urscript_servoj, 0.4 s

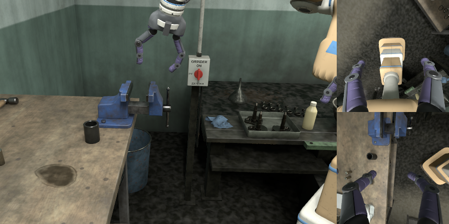R joints 115 -15 107 83 63 31 59, 437 -488 1177, -1 -33 -95, -71 67 -23, 73, tips 0 -47 146, 0 43 147. L joints 121 -14 -98 94 -72 29 -70, 283 -26 1159, 0 0 -100, 0 -100 0, 126, tips 0 75 146, 0 -74 147. Torso joints 645. Camera 957 83 1400, -64 -64 -43, -72 70 3
servoj([2.0023, -0.2577, 1.8588, 1.4496, 1.0961, 0.5445, 1.0304]) # right
rq_move(108) # right
set_thumb([0.000, -0.047, 0.146]) # right
set_index([0.000, 0.043, 0.147]) # right
servoj([2.1181, -0.2415, -1.7115, 1.6346, -1.2528, 0.5061, -1.2204]) # left
rq_move(0) # left
set_thumb([0.000, 0.075, 0.146]) # left
set_index([0.000, -0.074, 0.147]) # left
set_torso([0.645])

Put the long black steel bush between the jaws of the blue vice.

servoj([1.8619, -0.2828, 1.7739, 1.4627, 1.0229, 0.3740, 0.7488]) # right
rq_move(106) # right
set_thumb([0.000, -0.046, 0.146]) # right
set_index([0.000, 0.045, 0.147]) # right
